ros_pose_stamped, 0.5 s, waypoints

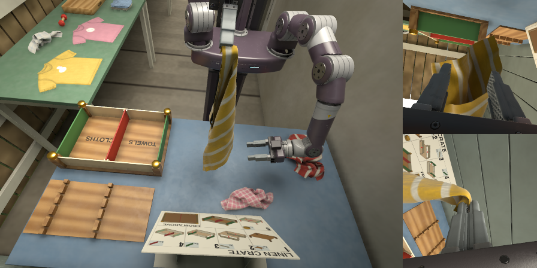R 478 -112 1420, 85 -1 -52, 52 0 85, 3. L 502 61 988, -1 -94 -33, 100 -1 0, 50. Base. Camera 877 -158 1644, -56 2 -83, -6 100 6
right_pose: {position: {x: 0.4782, y: -0.1121, z: 1.4196}, orientation: {x: 0.618, y: 0.615, z: 0.342, w: 0.351}}
right_gripper: {position: 0.0029}
left_pose: {position: {x: 0.5022, y: 0.0613, z: 0.9880}, orientation: {x: 0.578, y: 0.575, z: -0.412, w: 0.407}}
left_gripper: {position: 0.0505}
base: {forward: 0.0000, left: 0.0000, turn_left: 0.000}

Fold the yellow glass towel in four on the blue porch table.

right_pose: {position: {x: 0.4791, y: -0.1123, z: 1.4240}, orientation: {x: 0.615, y: 0.611, z: 0.349, w: 0.357}}
right_gripper: {position: 0.0059}
left_pose: {position: {x: 0.5023, y: 0.0613, z: 0.9879}, orientation: {x: 0.578, y: 0.575, z: -0.412, w: 0.407}}
base: {forward: -0.0001, left: -0.0002, turn_left: 0.000}
